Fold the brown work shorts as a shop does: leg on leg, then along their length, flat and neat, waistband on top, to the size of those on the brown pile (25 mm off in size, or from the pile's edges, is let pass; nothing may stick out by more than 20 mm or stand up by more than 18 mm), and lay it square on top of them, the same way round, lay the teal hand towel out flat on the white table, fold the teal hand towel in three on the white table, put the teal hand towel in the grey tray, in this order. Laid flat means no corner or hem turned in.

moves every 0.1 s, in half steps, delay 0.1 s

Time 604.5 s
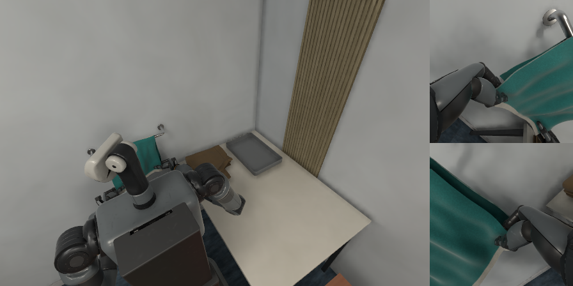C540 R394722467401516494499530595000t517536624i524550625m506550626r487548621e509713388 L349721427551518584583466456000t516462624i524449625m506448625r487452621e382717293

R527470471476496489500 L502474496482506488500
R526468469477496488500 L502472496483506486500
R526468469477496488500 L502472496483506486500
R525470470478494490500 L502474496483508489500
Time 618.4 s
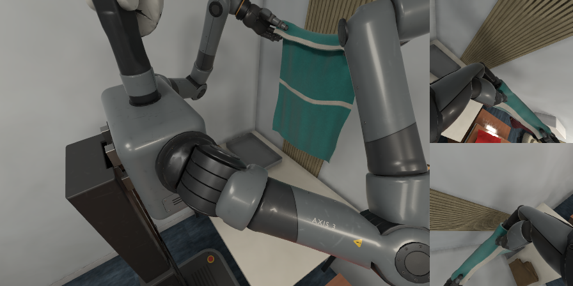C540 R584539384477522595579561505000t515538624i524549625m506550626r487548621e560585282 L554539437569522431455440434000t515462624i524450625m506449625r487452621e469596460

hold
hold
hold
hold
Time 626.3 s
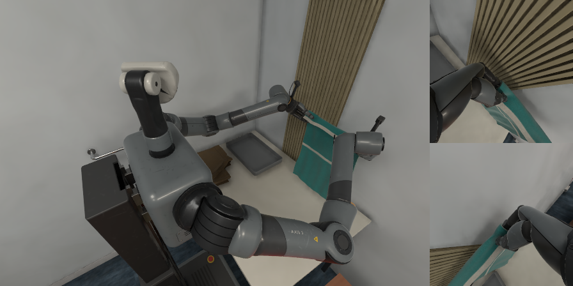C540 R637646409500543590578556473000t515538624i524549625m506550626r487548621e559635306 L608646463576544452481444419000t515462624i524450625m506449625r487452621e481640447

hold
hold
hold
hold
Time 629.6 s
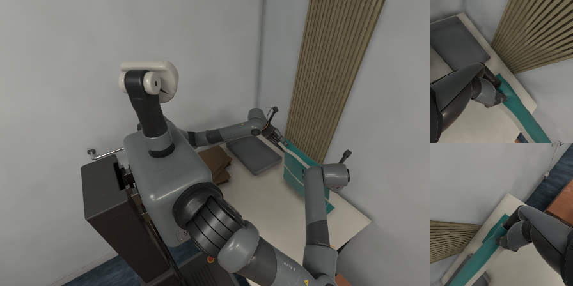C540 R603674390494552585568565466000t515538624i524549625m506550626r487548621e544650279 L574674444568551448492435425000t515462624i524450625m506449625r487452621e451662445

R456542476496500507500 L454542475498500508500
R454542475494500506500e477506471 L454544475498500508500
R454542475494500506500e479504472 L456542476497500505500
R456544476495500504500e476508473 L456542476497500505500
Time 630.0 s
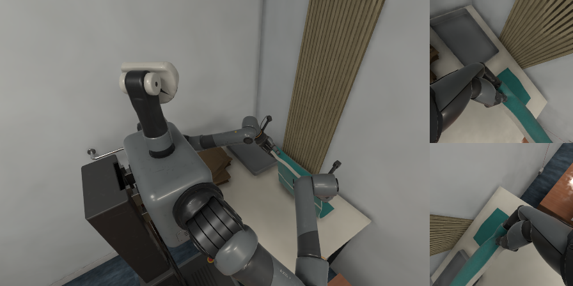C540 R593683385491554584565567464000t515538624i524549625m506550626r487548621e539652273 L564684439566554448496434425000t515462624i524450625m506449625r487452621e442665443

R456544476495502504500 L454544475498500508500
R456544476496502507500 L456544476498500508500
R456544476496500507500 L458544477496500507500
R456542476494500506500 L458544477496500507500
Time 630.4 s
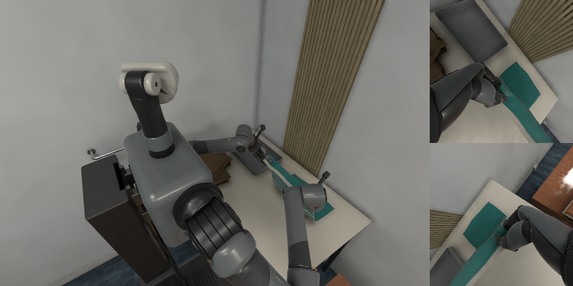C540 R584693380490556582562568461000t515538624i524549625m506550626r487548621e533655268 L555693433563557447499432427000t515462624i524450625m506449625r487452621e433668440

R459542475494500506500 L456542476498500508500
R458542477494500506500 L458542477498500508500e465502490
R458542477495500504500 L459540480499500506500e465500493
R460540478497500505500 L459542480497500505500e466500488
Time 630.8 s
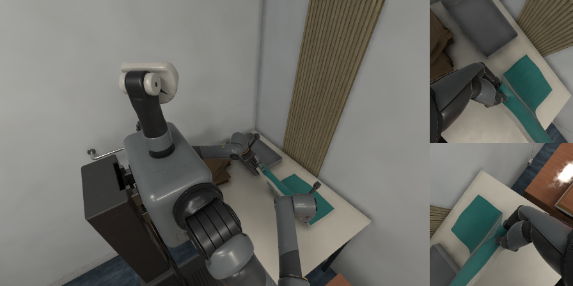C540 R574703375487559580559569458000t515538624i524549625m506550626r487548621e527656264 L546703428560559446503431428000t515462624i524450625m506449625r487452621e426669437

R461540479497502505500 L460540478496500507500
R461538479495502504500 L461538479499500506500
R463538480495500504500 L463538480499500506500
R465536481497500505500e484498487 L465536481497498505500
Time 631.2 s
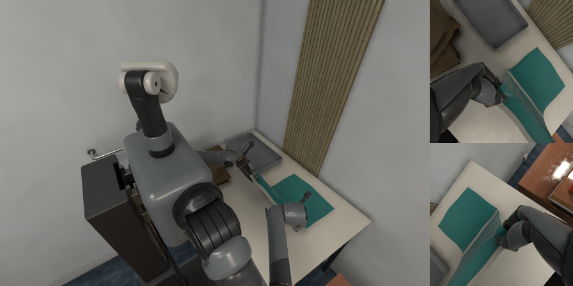C540 R566711370486561578556570456000t515538624i524549625m506550626r487548621e521657261 L537712424557561445506430429000t515462624i524450625m506448625r487452621e419669433

R465536481497500505500 L467534482497498505500
R468534480495500504500 L467534482499500506500
R468532483495500504500 L468532483499500506500
R470532484497500505500 L469532486497500505500
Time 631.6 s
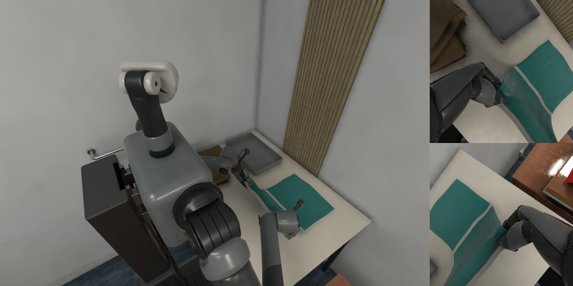C540 R559719366484562577554571454000t515538624i524549625m506550626r487548621e517658259 L529720420555562445510429430000t515462624i524450625m506448625r487452621e414669430

R474528486498500504500 L473530487498500504500
R474528486496500503500 L474528486500500504500e484496496
R475526487496500503500 L475524487500500504500
R477524488496500503500 L476524489498500504500
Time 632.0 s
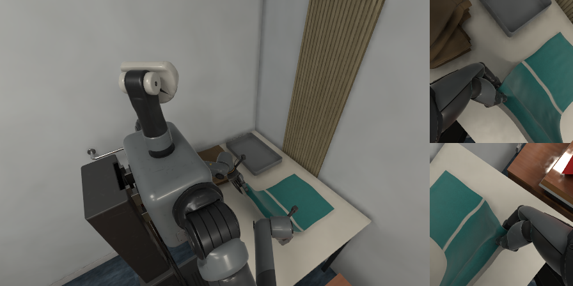C540 R553726363482563575552571452000t515538624i524549625m506550626r487548621e514658257 L524726416553564444512429431000t515462624i524450625m506448625r487452621e410669429

R481520489498502504500 L481522489498500504500
R482516490 L484518491
R489510494499500502500 L489510494
hold
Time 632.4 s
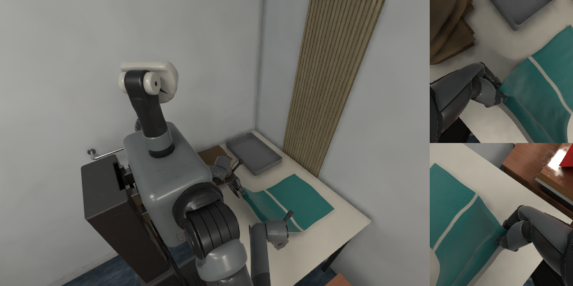C540 R548730361481564575550572451000t515538624i524549625m506550626r487548621e511659257 L520730414552564444513429431000t515462624i524450625m506448625r487452621e408669427

hold
hold
hold
hold
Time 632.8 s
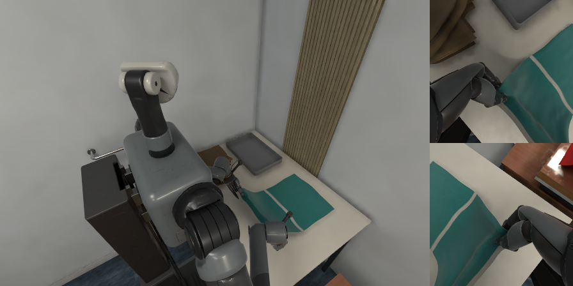C540 R548730361481564574550572451000t515538624i524549625m506550626r487548621e511659257 L519731414552564444513429431000t515462624i524450625m506448625r487452621e408669427

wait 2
R496508495497500501500 L494508499499500502500
R489516492 L489516494500500504500
R482520490498500504500 L484520491500500504500
R481524489497500505500e499500497 L481522489499498506500
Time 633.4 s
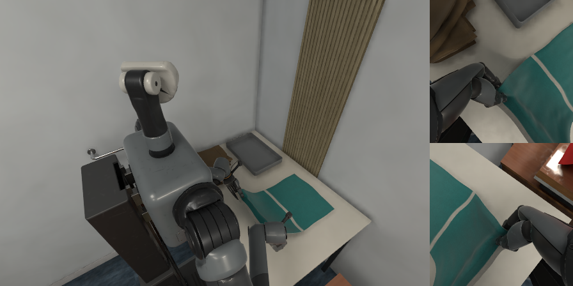C540 R547733360480565573549571450000t515538624i524549625m506550626r487548621e510659257 L518733413551565443515429431000t515462624i524450625m506448625r487452621e407669426

R478528486495500504500 L477528488499498506500
R476530485494500503500 L476530485499500506500
R475530484495502504500 L475532484499500506500
R475532484495502504500 L472532485499500506500
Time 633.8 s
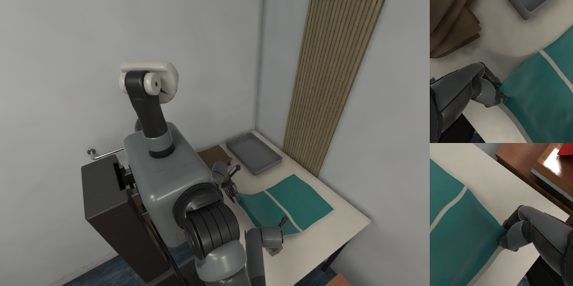C540 R542739357478567571547571448000t515538624i524549625m506550626r487548621e508660257 L513739410548567443518429432000t515462624i524450625m506448625r487452621e405669424

R472532485494500506500 L472532485498500508500e493498496
R472532485493500505500 L472532485498500508500e495498497
R475530484493500505500 L474532486500498509500e497500494
R475530484493500505500 L475530487501498507500
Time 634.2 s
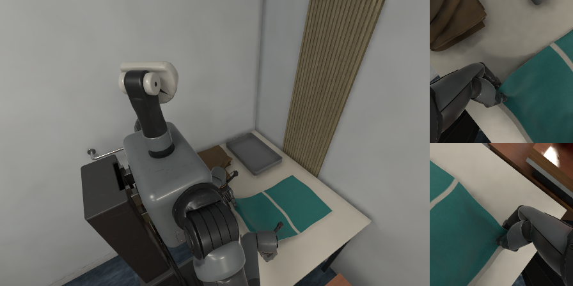C540 R536746353476569569544571444000t515538624i524549625m506550626r487548621e506661257 L507746407544569442523429433000t515462624i524450625m506448625r487452621e404669422

R475526487494500503500 L477526488501500507500
R479524489495500504500 L477524488501500507500
R483520489495500504500 L481520489499500506500
R487516491 L486516492500500504500
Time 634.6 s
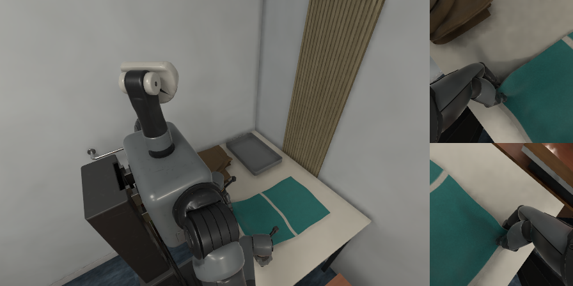C540 R531752351474571566541570442000t515538624i524549625m506550626r487548621e504662258 L502752404541571443527431433000t515462624i524450625m506448625r487452621e404670420

R492508493497502501500 L493508496
R496502498
L498500499
L498500499499500502500
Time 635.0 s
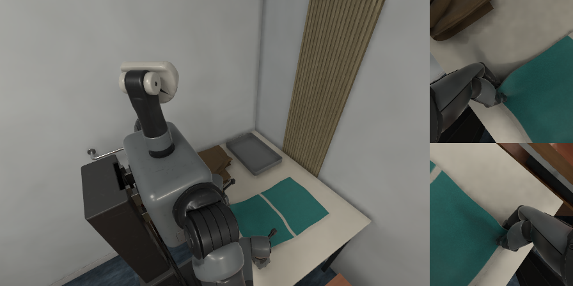C540 R530753350474571565540569440000t515538624i524549625m506550626r487548621e503663258 L501754403540572443528431433000t515462624i524450625m506448625r487452621e403670420

hold
hold
hold
Rt507535482i498480490m500488492r500501500 L499498502t507464481i498522489m500510494r500499500
R500496500t504519491i500495497m500499496r499508500 L499496502t504480491i499508496m500501497r499492500
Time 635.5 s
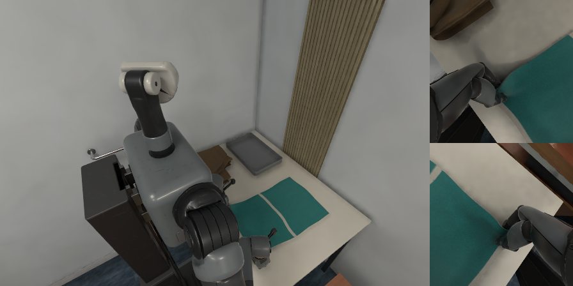C540 R530753350474571565540569440000t515538624i524549625m506550626r487548621e503663258 L501754403540572442528431433000t515462624i524450625m506448625r487452621e404670420

R500494500t502498498i501510500m500512500r499513501 L499494502t503502498i501490500m500489499r499487501
R501492498t502488500i502516500m500513499r499514500 L499492502t502512500i501489499m500485500r499486500
R501492494t502486501i502519500m500515499r499509499 L499492502t502514500i502483499m500486500r499492499
R501494494i501512500m500511499r499508499 L498494504i501488500m500493500r499492499
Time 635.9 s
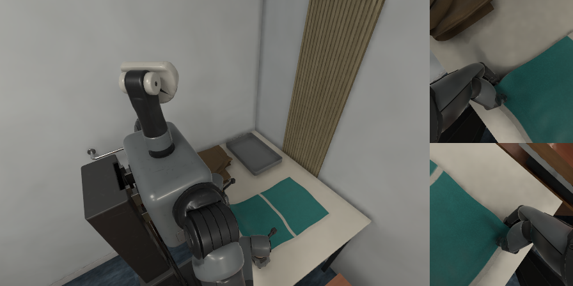C540 R530752350474572565540569440012t517533623i525561625m506561625r486561621e503662257 L500752403540572443528431433013t517467623i525441624m506436624r486439621e403669420

R505496491t500496501i500503500m500509500e509492491 L495496509t500504500i500495500m500497500
R508498486m500507501 L492496514
R511500481t500501500m500506501 L492496519t500499500
R512500477i500499500 L490498522m500501500
